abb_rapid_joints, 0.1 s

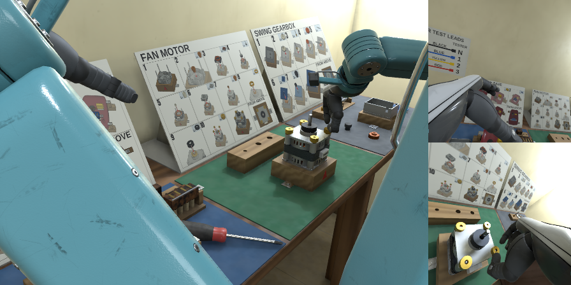R joints 27 40 -53 118 8 -107 100, 396 -263 121, 0 0 -100, 64 -77 0, 14, tips 17 27 106, 17 67 108, 6 43 74. L joints -2 23 50 129 82 -86 33, 357 352 372, 32 -80 -50, -95 -30 -13, 96, tips 15 12 123, 21 -106 124, 4 -106 125. Torso joints 476. Base. Camera 6 528 484, 62 -65 -43, -72 -69 2
T_ROB_R: MoveAbsJ [27.3,40.4,-53.3,117.5,7.6,-106.7,100.1], vmax, fine, tool0;
T_ROB_R: g_MoveTo 13.5;
T_ROB_R: Set_thumb [17.0,26.8,106.5];
T_ROB_R: Set_index [17.1,67.4,108.0];
T_ROB_R: Set_middle [6.0,43.2,73.9];
T_ROB_L: MoveAbsJ [-2.5,23.2,50.2,129.1,82.4,-85.9,32.6], vmax, fine, tool0;
T_ROB_L: g_MoveTo 96.0;
T_ROB_L: Set_thumb [15.1,11.9,123.1];
T_ROB_L: Set_index [21.2,-105.6,124.3];
T_ROB_L: Set_middle [4.1,-106.1,125.3];
Set_torso [475.7];
Set_base [0.0,0.0,0.0];

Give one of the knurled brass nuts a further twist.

T_ROB_R: MoveAbsJ [29.2,49.5,-55.6,123.9,13.0,-93.8,87.8], vmax, fine, tool0;
T_ROB_R: g_MoveTo 13.4;
T_ROB_R: Set_thumb [17.1,26.9,106.5];
T_ROB_R: Set_index [17.0,67.4,108.0];
T_ROB_R: Set_middle [5.8,43.5,73.8];
T_ROB_L: MoveAbsJ [-2.4,23.3,50.2,129.2,82.4,-86.0,32.8], vmax, fine, tool0;
Set_torso [474.8];
Set_base [-0.2,-0.1,0.0];
